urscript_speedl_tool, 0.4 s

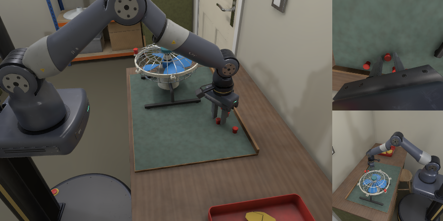R 164 608 683, 0 100 0, -62 0 78, 31. Base. Camera 1465, -3 64 77, 100 4 0

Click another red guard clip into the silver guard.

speedl(in_tool([0.000, -0.001, 0.019, 0.00, 0.00, 0.00]), a=5)
rq_move(182)
set_base([0.000, 0.000, 0.000])
